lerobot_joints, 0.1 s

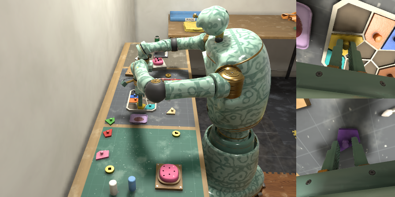R joints 80 44 -61 107 118 -129 19, 535 -226 26, 1 0 -100, -99 13 -1, 25. L joints 108 18 -97 95 120 -100 112, 532 38 34, 0 0 -100, 9 -100 0, 13. Torso joints 158. Camera 401 1235 847, 6 -84 -55, -100 -7 -1
{"right_j1.pos": 79.7, "right_j2.pos": 44.4, "right_j3.pos": -61.4, "right_j4.pos": 106.8, "right_j5.pos": 118.4, "right_j6.pos": -128.7, "right_j7.pos": 19.1, "right_grip.pos": 22, "left_j1.pos": 108.1, "left_j2.pos": 17.8, "left_j3.pos": -97.1, "left_j4.pos": 94.6, "left_j5.pos": 119.9, "left_j6.pos": -99.9, "left_j7.pos": 112.5, "left_grip.pos": 11, "t1.pos": 157.7}

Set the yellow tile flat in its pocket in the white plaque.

{"right_j1.pos": 79.3, "right_j2.pos": 44.3, "right_j3.pos": -61.3, "right_j4.pos": 106.7, "right_j5.pos": 117.9, "right_j6.pos": -128.5, "right_j7.pos": 18.8, "right_grip.pos": 22, "left_j1.pos": 107.5, "left_j2.pos": 17.7, "left_j3.pos": -97.2, "left_j4.pos": 94.3, "left_j5.pos": 119.2, "left_j6.pos": -99.5, "left_j7.pos": 112.2, "left_grip.pos": 0, "t1.pos": 157.8}
